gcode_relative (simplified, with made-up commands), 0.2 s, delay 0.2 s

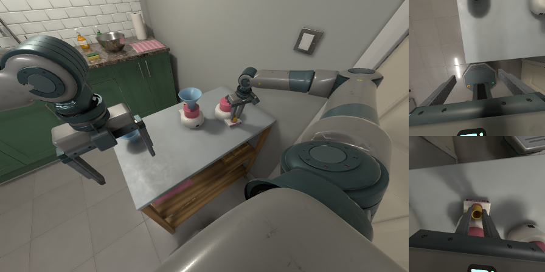R 505 -584 59, 14 -4 -99, 28 96 0, 29. L 403 -8 270, 0 0 -100, 0 -100 0, 128. Base. Camera 116 -51 619, 52 -41 -76, -62 -79 0

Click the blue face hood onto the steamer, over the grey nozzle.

T1 G91 G1 X0.0 Y0.0 Z0.0 A0.0 B0.0 C0.0 S47.1
